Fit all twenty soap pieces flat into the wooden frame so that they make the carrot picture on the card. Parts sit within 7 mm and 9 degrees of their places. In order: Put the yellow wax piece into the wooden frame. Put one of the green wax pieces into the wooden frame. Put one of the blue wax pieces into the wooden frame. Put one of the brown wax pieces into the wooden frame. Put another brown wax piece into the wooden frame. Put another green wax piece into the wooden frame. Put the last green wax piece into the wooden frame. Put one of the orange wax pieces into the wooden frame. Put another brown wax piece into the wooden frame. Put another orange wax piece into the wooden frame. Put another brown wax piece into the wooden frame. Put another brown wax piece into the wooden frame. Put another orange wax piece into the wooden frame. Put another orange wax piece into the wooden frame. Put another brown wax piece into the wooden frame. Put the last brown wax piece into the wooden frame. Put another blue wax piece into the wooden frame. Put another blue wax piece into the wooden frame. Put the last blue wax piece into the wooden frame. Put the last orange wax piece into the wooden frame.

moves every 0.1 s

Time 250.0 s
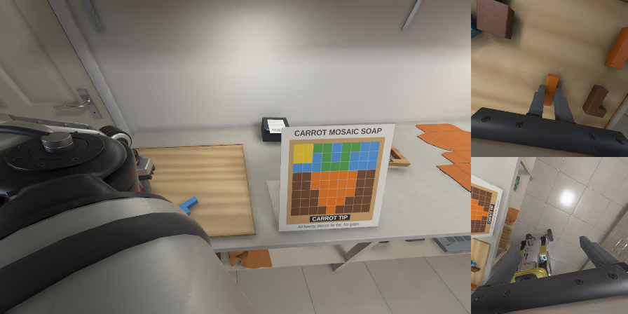C542 R603532235500600500566500425110e586482165 L422622338501600500400501491018e392525288 E549542

L503471503500494500500e498494487
L511467511500481500500e500497498
L521472521500469500500
L527482527499463500500
L527491527499460500500
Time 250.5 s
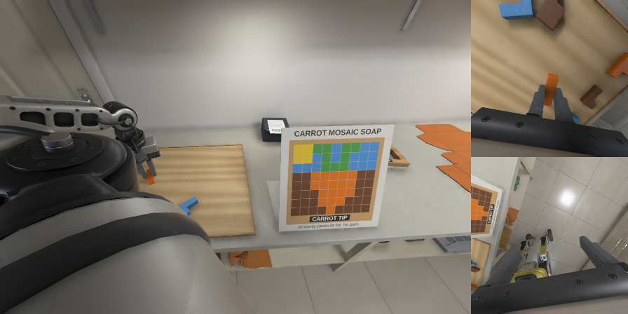C542 R603532235500600500566500425110e586483165 L430608346500600500412500452018e393524291 E549542

L526497526500459500500e509509532
L526499525501459500500e510512530
L526500525501459500500e512510530
L525501525500458499500e514508530
L525501525500458499500e516508530
